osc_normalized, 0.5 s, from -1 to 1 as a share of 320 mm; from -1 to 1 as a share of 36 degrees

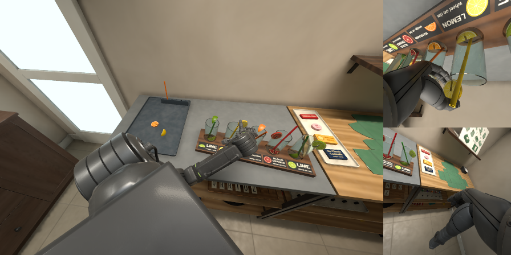R 388 -391 1209, 0 0 -100, 100 0 0, 81, tips 13 -10 103, 18 89 104, 3 90 105, -11 90 102, -24 88 86. L 572 222 1023, 72 70 0, -42 44 79, 43, tips 13 -9 105, 20 -65 105, 6 -65 105, -8 -35 52, -18 -34 47. Base. Head 50 48. Camera 103 58 1486, 43 51 -74, 76 -64 0

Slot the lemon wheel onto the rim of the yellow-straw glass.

[0.000, 0.000, 0.000, 0.000, 0.000, 0.000, -1.00, 0.000, 0.000, 0.000, 0.000, 0.000, 0.000, 0.000, 0.000, 0.000, 0.000, 0.000, 0.000, 0.000, 0.000, 0.000, -0.001, 0.000, -0.060, 0.000, 0.000, 0.000, 0.30, -0.004, 0.002, 0.000, 0.000, 0.000, 0.000, 0.000, 0.000, 0.000, 0.000, 0.000, 0.000, 0.000, 0.000, 0.000, 0.000, 0.000, 0.000, 0.000, 0.000]
